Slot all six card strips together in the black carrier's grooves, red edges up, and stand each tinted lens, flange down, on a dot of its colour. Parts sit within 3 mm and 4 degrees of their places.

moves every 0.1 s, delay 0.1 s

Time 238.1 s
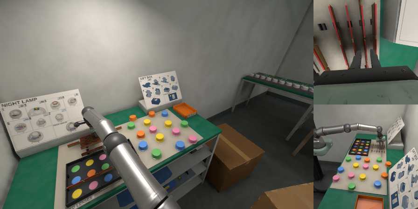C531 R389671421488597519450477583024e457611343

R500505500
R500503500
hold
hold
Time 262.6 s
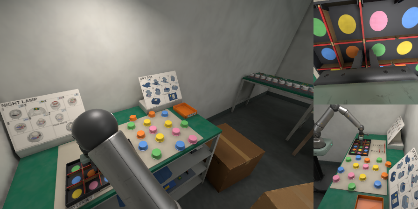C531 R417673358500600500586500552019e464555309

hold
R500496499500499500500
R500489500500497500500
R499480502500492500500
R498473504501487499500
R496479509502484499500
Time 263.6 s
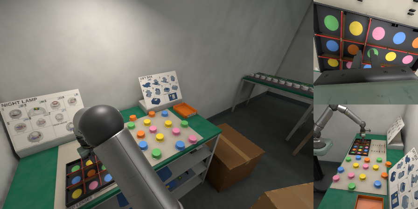C531 R414662365500600503564498577022e468553310

R489501527502482500500
R489500527502481500500
R489500527502481500500
R489500526502482500500
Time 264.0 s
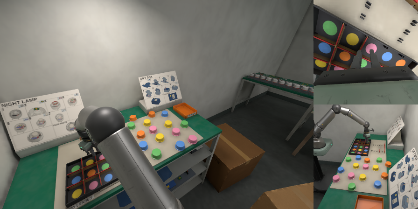C531 R408662378500600505535495593022e465561320

R490500526502482500500
R489500526501481500500
R489501527501481500500
R489501527502482500500
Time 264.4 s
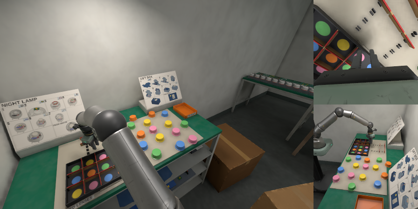C531 R404662388499600507511493599022e464567326

R489500526502482500500
R489500526502481500500
R489500526502481500500
R489501526502482500500
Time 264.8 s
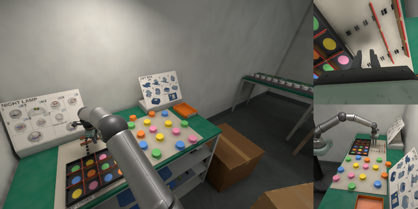C531 R399662402496600509478491597022e462582336

R489503525502482500500
R491509522502484500500
R493514518501487500500
R495513513501491500500
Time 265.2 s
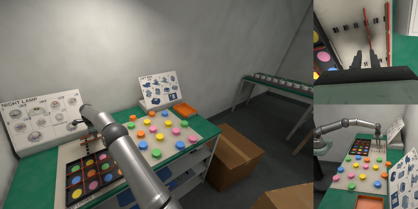C531 R394665412494599510454489588022e459599341

R497510508501496500500
R498505503
hold
hold
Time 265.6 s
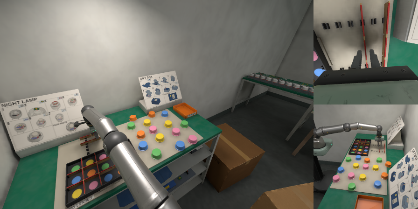C531 R393669415494599510449488585022e458605342

hold
R500505500
R500510500
R500512500
R500511500
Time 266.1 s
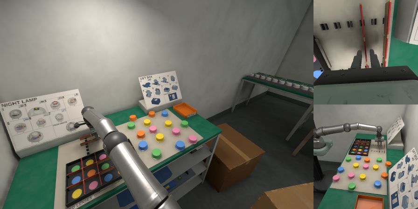C531 R393671415494599510449488585022e458606342

R500508500
hold
R500501500
R500501500499500499479
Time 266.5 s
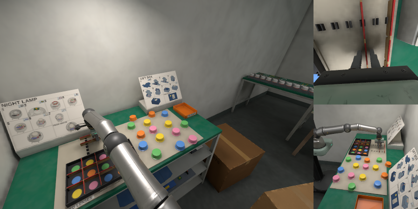C531 R393674415494599510449488585022e458607343

hold
R500500500500500500500
hold
hold
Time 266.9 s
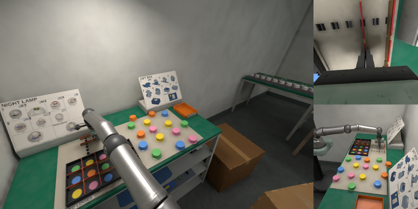C531 R393674415494599510449489585003e457609343

hold
R500493500
R500485500
R500475499500501500500
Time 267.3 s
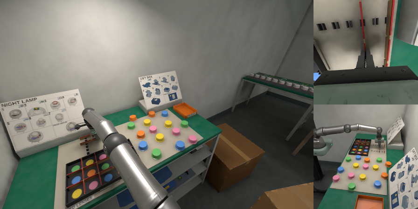C531 R393671415494599510449489585003e457607343

R501471498500503500500
R505478494499508501500
R509488489499513501500
R514494485499516501500
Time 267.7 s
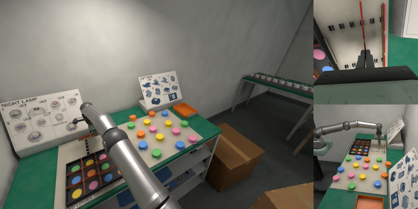C531 R395662413494599509457489589003e459600341

R516498482499518501500
R517500480498519501500
R517500479498519501500
R517500479499519501500
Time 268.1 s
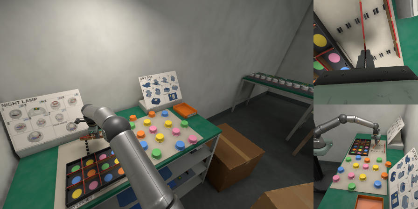C531 R403661404495599509487490599003e465577335

R516500479499519501500
R517500480498518501500
R517500481498518501500
R517500481499519501500
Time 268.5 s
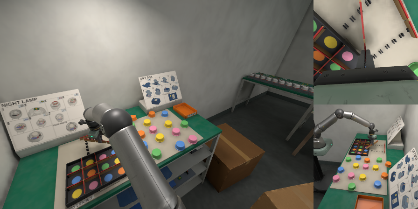C531 R410661395496600509516492598003e469566329

R516500479499519501500
R517499480498519501500
R517500480498518501500
R516500480499518501500
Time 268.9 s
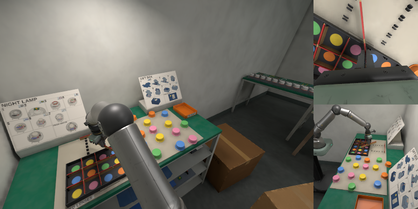C531 R417661387496600508541494591003e471560324

R516499480499519501500
R517500480498519501500
R517500480498518502500
R517500481499518501500
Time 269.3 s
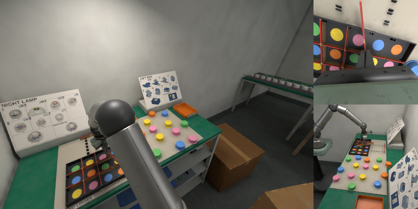C531 R425661377496600507568498573003e475551315

R516500481499518501500
R512503484499516501500
R510505488499513501500
R507504492499507500500
